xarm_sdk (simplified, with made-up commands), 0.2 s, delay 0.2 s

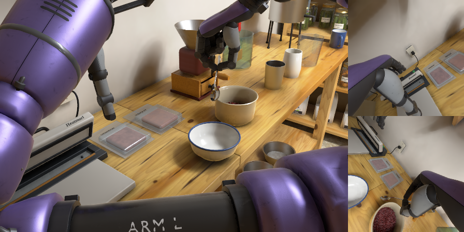R 649 -163 192, 0 -7 -100, 95 32 -2, 0, tips 30 69 195, 32 94 199, 12 78 110, -18 75 98, -39 73 89. L 736 333 249, 0 0 -100, -100 0 0, 168, tips 26 19 216, 37 -182 218, 7 -183 219, -22 -184 213, -49 -181 180. Camera 86 727 613, 57 -65 -50, -77 -64 -3
right.set_servo_cartesian([648.5, -162.6, 191.6, -178.7, 3.9, 108.7])
right.set_gripper_position(0)
right.move_thumb(29.6, 69.3, 195.5)
right.move_index(31.6, 93.8, 198.5)
right.move_middle(11.6, 78.4, 109.9)
right.move_ring(-17.8, 75.1, 98.2)
right.move_little(-38.8, 72.8, 89.4)
left.set_servo_cartesian([736.1, 332.8, 248.7, -180.0, 0.2, -89.9])
left.set_gripper_position(850)
left.move_thumb(26.5, 18.6, 216.2)
left.move_index(36.8, -182.5, 218.3)
left.move_middle(7.0, -183.0, 219.2)
left.move_ring(-21.9, -183.9, 212.8)
left.move_little(-49.0, -180.8, 180.0)

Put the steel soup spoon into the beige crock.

right.set_servo_cartesian([663.2, -92.6, 144.3, -179.6, -11.4, 108.0])
right.move_thumb(29.7, 72.6, 194.3)
right.move_index(32.6, 88.0, 195.5)
right.move_middle(11.5, 78.5, 110.5)
right.move_ring(-18.4, 74.9, 98.0)
right.move_little(-38.0, 72.8, 89.5)
left.set_servo_cartesian([736.3, 332.7, 248.6, -180.0, 0.2, -89.9])
